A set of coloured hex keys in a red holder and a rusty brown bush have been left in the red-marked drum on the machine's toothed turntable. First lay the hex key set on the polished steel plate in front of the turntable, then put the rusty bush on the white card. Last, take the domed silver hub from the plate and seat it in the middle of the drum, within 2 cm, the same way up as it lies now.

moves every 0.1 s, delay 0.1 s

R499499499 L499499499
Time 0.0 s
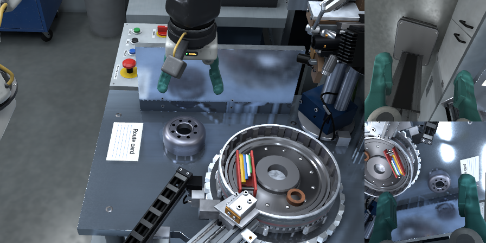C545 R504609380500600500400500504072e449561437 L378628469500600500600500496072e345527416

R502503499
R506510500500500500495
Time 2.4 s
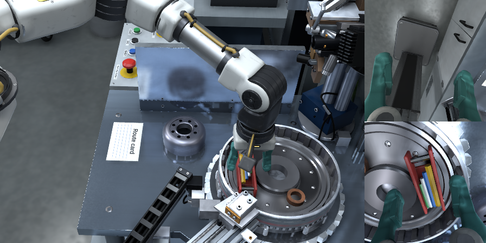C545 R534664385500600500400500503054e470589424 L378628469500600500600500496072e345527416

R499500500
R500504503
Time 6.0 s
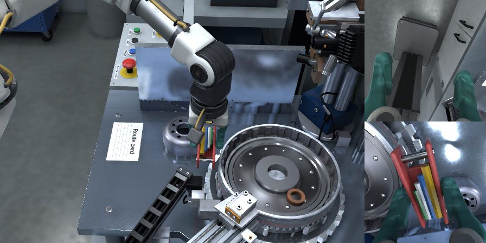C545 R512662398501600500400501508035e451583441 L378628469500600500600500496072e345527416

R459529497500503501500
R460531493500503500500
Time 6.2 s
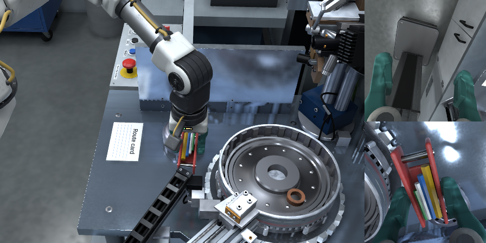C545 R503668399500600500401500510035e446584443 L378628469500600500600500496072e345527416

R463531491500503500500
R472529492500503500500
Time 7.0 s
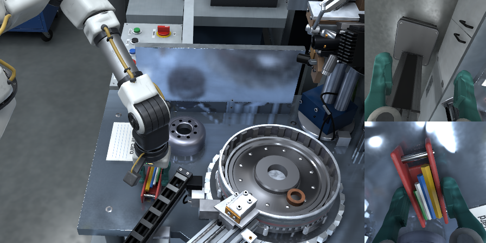C545 R486689395500600500401500515035e442593444 L378628469500600500600500496072e345527416

hold
hold
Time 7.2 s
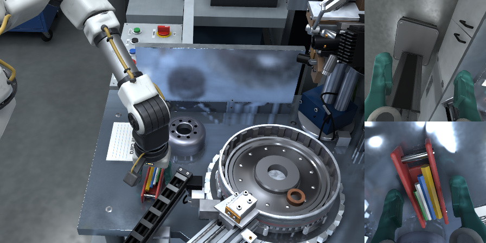C545 R486689395500600500401500515054e442594444 L378628469500600500600500496072e345527416

hold
hold
R499490499
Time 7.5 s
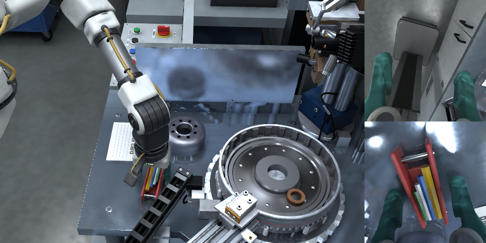C545 R486689395500600500401500515054e442594444 L378628469500600500600500496072e345527416

R501480499500499500500
R509470498499494500500
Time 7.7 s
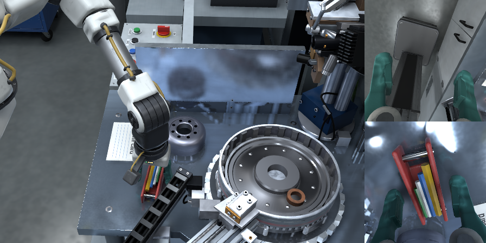C545 R486686395500600500401500515054e442593444 L378628469500600500600500496072e345527416

R519463495498489500500
R531462493498486499500
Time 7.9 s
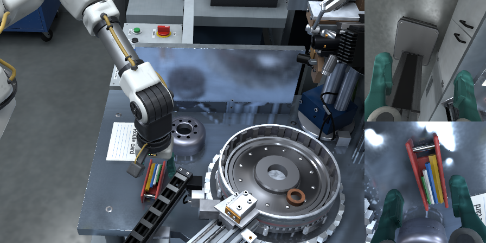C545 R489680395500600499400500509054e442589445 L378628469500600500600500496072e345527416

R539465492498485499500e516497493
R546471491497485499500
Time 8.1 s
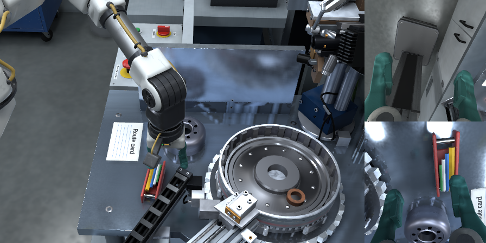C545 R494673394501600498400501502054e443587444 L377628469500600500600500496072e345527416

R549477489497485499500
R553484487497484499500
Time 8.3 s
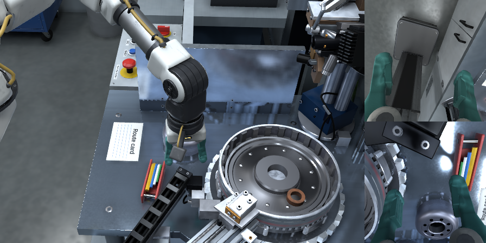C545 R506666392502600495401501488054e447587442 L378628469500600500600500496072e345527416

R553492486497484499500
R553498484498484499500
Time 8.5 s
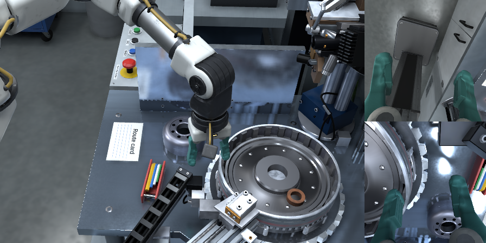C545 R515664390502600494402501479054e454588439 L378628469500600500600500496072e345527416

R553501482498485498500
R553504480498485498500
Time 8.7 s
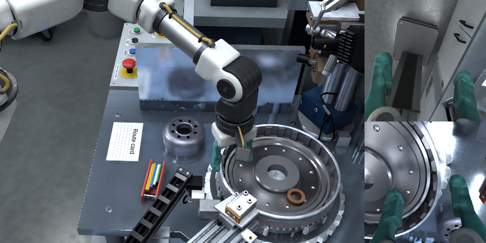C545 R529664386503600492406500465054e462590433 L378628469500600500600500496072e345527416

R551505480498485498500
R548507481498485498500
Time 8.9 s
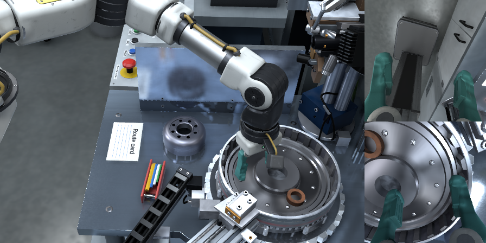C545 R540665381504599491411500455054e469592425 L378628469500600500600500496072e345527416

R543508483498486498500
R532508487498490498500
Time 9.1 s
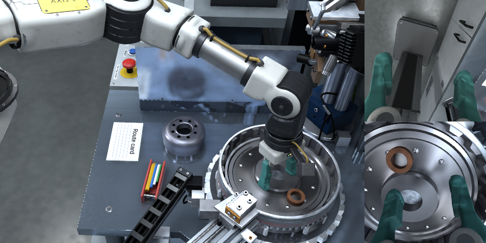C545 R551666378506599490416499446054e476595415 L378628469500600500600500496072e345527416

R521506492499493498500
R510503496
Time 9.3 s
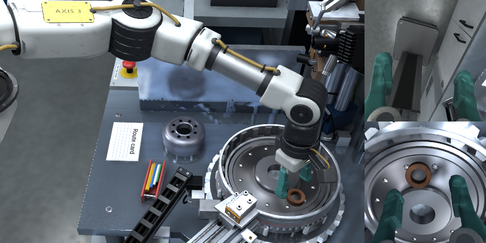C545 R557668375507599488420498441054e480597406 L378628469500600500600500496072e345527416

R502501499
hold
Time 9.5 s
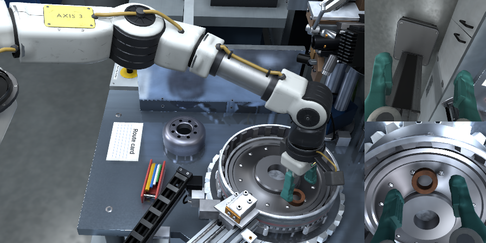C545 R559669375507599489421499439054e481598402 L378628469500600500600500496072e345527416

hold
R499507500
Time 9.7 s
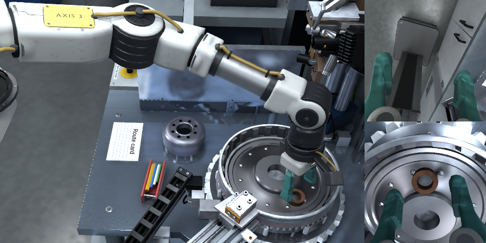C545 R559669375508599489421499439054e481598402 L378628469500600500600500496072e345527416

R499515500
R499517499
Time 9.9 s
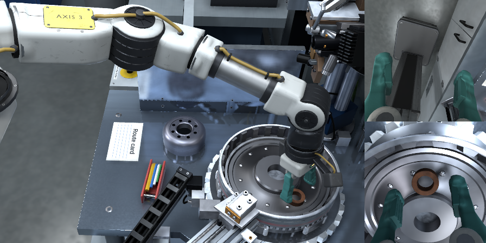C545 R559671375508599489421499439054e481599402 L378628469500600500600500496072e345527416

R500514499
R499508499
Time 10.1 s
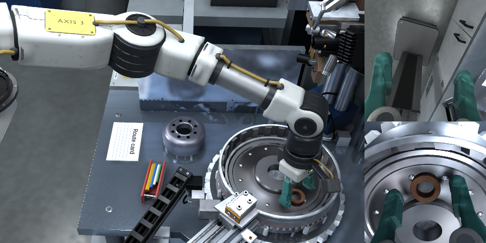C545 R559675375508599489421499439054e481601400 L378628469500600500600500496072e345527416

hold
hold
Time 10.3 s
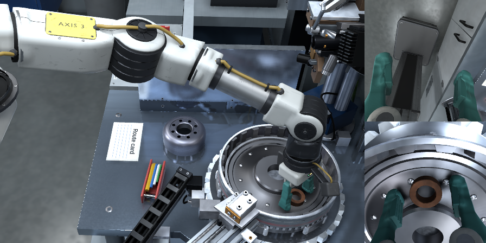C545 R559677375508599489421499439054e481602398 L378628469500600500600500496072e345527416

R499498499500500499466
hold
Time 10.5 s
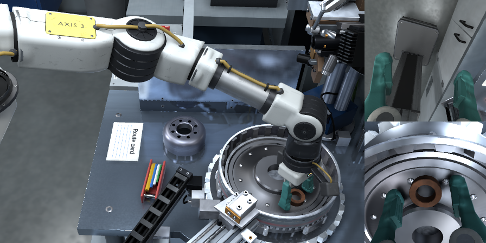C545 R559677375508599489421500439054e481602398 L378628469500600500600500496072e345527416

hold
hold
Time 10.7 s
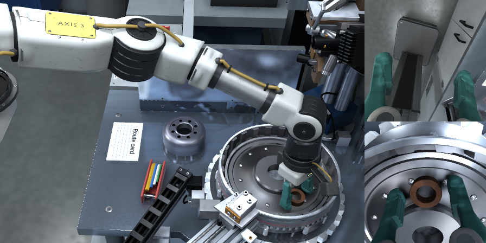C545 R559677375509599489421500439040e481602398 L378628469500600500600500496072e345527416

hold
hold
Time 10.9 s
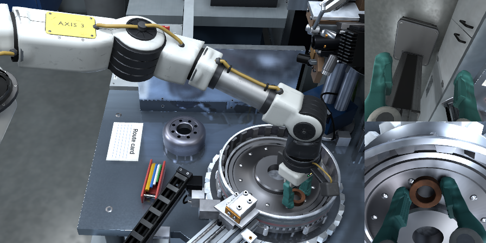C545 R559677375509599489421500439035e481602398 L378628469500600500600500496072e345527416

hold
R498495499
R498490499
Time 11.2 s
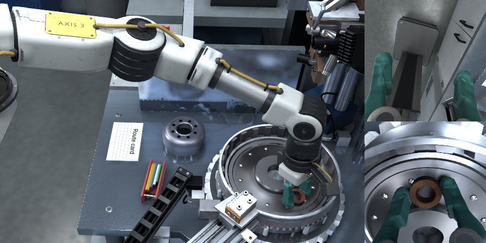C545 R559677375509599489421500439035e481602398 L378628469500600500600500496072e345527416

R498484499
R496480500
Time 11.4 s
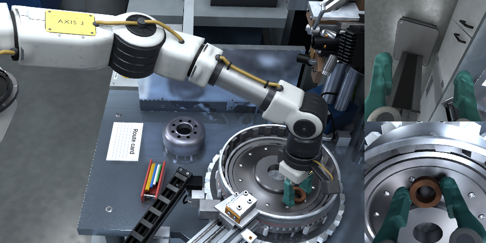C545 R559674375509599489421500439035e481601400 L378628469500600500600500496072e345527416

R493481502
R492484504
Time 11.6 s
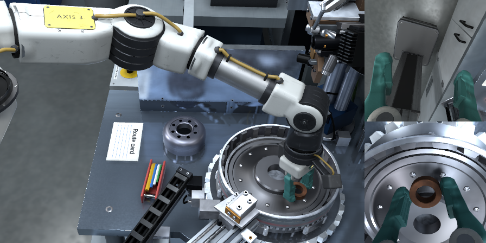C545 R558670375509599489421501439035e480599402 L378628469500600500600500496072e345527416

R494491503
R497496501
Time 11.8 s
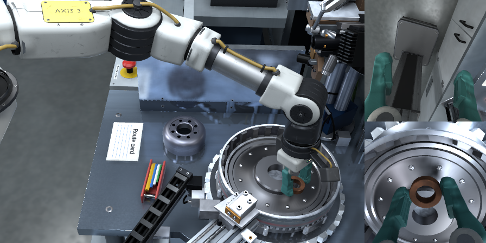C545 R557667376509599489421500439035e480597406 L378628469500600500600500496072e345527416

hold
hold
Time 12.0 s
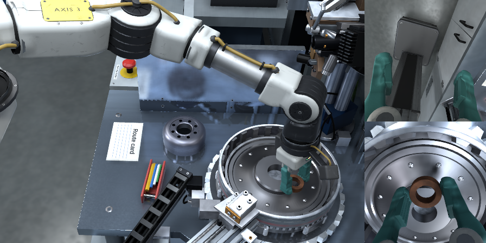C545 R557667376509599489421500439035e479597407 L378628469500600500600500496072e345527416

R492496502
R485493507
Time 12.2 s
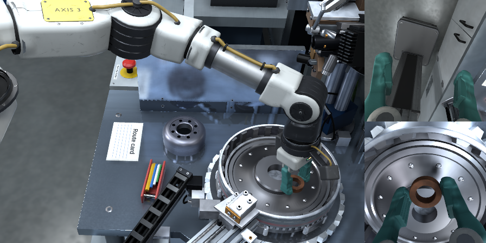C545 R557667376509599489421500439035e479597407 L378628469500600500600500496072e345527416

R475490514
R466490519e478495538
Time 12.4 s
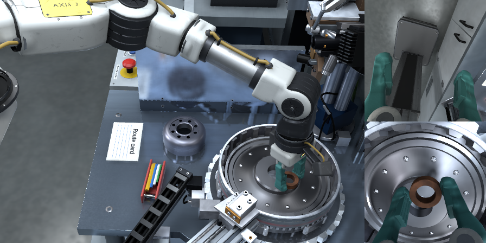C545 R554666378509599489421500439035e477596411 L378628469500600500600500496072e345527416

R458493523
R455495525
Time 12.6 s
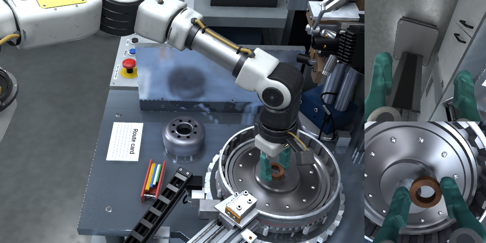C545 R545664383510599489421501439035e473594420 L378628469500600500600500496072e345527416

R452497526
R452498525
